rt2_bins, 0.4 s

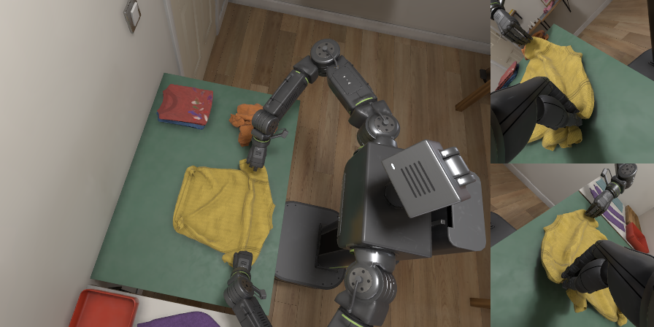R 386 -149 99, 0 -10 -99, -1 99 -10, 0, tips 11 32 106, 20 41 105, 4 45 106, -10 38 102, -24 40 92. L 358 205 25, 0 0 -100, -1 100 0, 0, tips 10 -32 106, 14 -44 106, 4 -44 106, -10 -38 102, -23 -40 92. Base. Camera 423 269 1155, 1 -36 -93, -98 -20 7

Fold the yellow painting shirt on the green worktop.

0 129 151 139 120 128 128 255 128 128 128 128 128 128 128 128 128 128 128 128 128 128 128 128 128 128 128 128 128 255 128 128 128 128 128 128 128 128 128 128 128 128 128 128 128 128 128 128
